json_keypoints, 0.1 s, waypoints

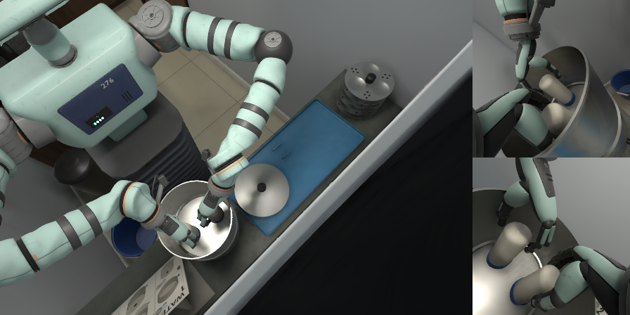R 427 -76 259, 0 0 -100, 99 11 0, 53, tips 12 5 104, 18 71 106, 3 70 105. L 433 18 258, 0 1 -100, -23 97 1, 53, tips 12 -7 104, 18 -72 105, 3 -72 105. Base. Camera 611 15 989, -31 20 -93, 68 73 -7
{"right": {"points": [427.1, -75.5, 379.0, 390.5, -80.2, 259.2, 462.9, -71.9, 258.9], "thumb": [12.4, 5.0, 104.4], "index": [18.4, 70.6, 105.5], "middle": [3.0, 70.4, 105.3]}, "left": {"points": [433.0, 16.4, 377.9, 424.7, 53.2, 258.3, 441.0, -17.5, 257.4], "thumb": [12.3, -6.8, 104.2], "index": [17.7, -72.2, 105.2], "middle": [2.7, -71.6, 105.3]}, "base": [0.0, 0.0, 0.000]}

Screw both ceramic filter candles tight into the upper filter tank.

{"right": {"points": [427.0, -77.7, 379.2, 394.9, -95.6, 259.3, 458.3, -59.0, 259.1], "thumb": [12.4, 6.0, 104.4], "index": [18.3, 72.3, 105.4], "middle": [3.0, 71.9, 105.3]}, "left": {"points": [433.9, 17.2, 379.2, 410.8, 47.9, 259.4, 455.8, -12.9, 259.1], "thumb": [12.4, -5.7, 104.2], "index": [17.7, -74.1, 104.6], "middle": [3.7, -72.6, 105.4]}, "base": [-0.1, 0.0, 0.000]}
